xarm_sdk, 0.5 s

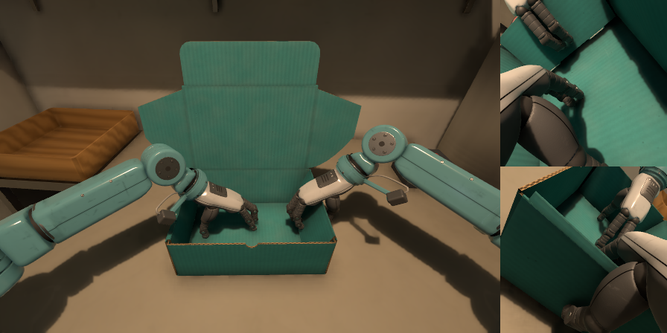R 536 -137 43, 1 0 -100, 3 100 0, 29, tips 16 26 123, 21 69 125, 4 71 125. L 540 50 15, 1 -1 -100, -23 97 -1, 96, tips 15 5 123, 22 -106 124, 4 -105 124. Base. Head 0 36. Camera 180 0 452, 81 0 -58, 0 -100 0
right.set_servo_cartesian([535.6, -137.0, 43.5, 179.8, 0.3, 178.4])
right.set_gripper_position(255)
right.move_thumb(15.8, 26.2, 122.9)
right.move_index(21.2, 69.3, 125.2)
right.move_middle(3.9, 70.5, 124.9)
left.set_servo_cartesian([540.1, 49.9, 15.4, -179.3, 0.5, -166.9])
left.set_gripper_position(850)
left.move_thumb(15.4, 5.3, 122.9)
left.move_index(21.5, -106.1, 124.1)
left.move_middle(3.9, -105.5, 124.4)
base.move(0.0, 0.0, 0.0)
head.move(-0.1, 35.6)

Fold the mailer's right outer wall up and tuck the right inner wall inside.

right.set_servo_cartesian([536.4, -140.7, 38.8, 179.9, -0.2, 178.8])
right.set_gripper_position(51)
right.move_thumb(16.5, 39.2, 120.3)
right.move_index(20.8, 52.4, 121.7)
right.move_middle(4.3, 59.1, 122.7)
left.set_servo_cartesian([537.5, 54.6, -5.0, -180.4, -0.4, -167.1])
left.move_thumb(16.4, 6.3, 122.9)
left.move_index(21.4, -105.3, 123.9)
left.move_middle(4.8, -106.0, 126.4)
head.move(-0.1, 35.7)
